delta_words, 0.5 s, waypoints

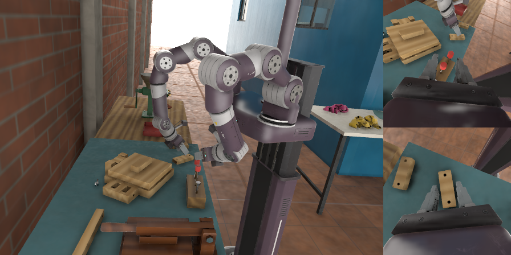R 18 617 1304, 49 77 41, 65 -1 -76, 44. L 97 483 990, -36 51 78, 90 -1 43, 44. Base. Camera 683, 4 35 94, 99 -10 0

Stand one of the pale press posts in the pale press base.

R down 8 away 2 open 20 L right 0 B500500500
